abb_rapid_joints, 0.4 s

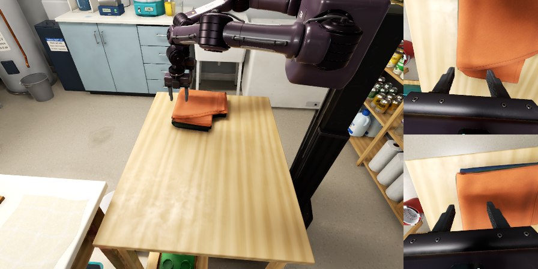R joints 91 17 -112 58 -71 12 33, 606 -147 940, 1 0 -100, -98 -18 -1, 60. L joints 92 2 -114 56 -71 15 67, 576 23 940, 0 0 -100, -98 -18 0, 60. Torso joints 808. Base. Camera 258 837 1505, 18 -71 -68, -97 -25 1
T_ROB_R: MoveAbsJ [91.3,16.5,-112.4,57.9,-71.1,12.3,33.0], vmax, fine, tool0;
T_ROB_R: g_MoveTo 60.4;
T_ROB_L: MoveAbsJ [91.8,1.5,-113.9,56.0,-70.6,14.6,67.0], vmax, fine, tool0;
T_ROB_L: g_MoveTo 60.4;
Set_torso [808.5];
Set_base [0.0,0.0,0.0];

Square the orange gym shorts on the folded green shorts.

T_ROB_R: MoveAbsJ [92.0,17.7,-112.0,59.6,-71.7,12.1,33.3], vmax, fine, tool0;
T_ROB_L: MoveAbsJ [92.4,2.3,-113.3,57.8,-71.3,14.3,67.7], vmax, fine, tool0;
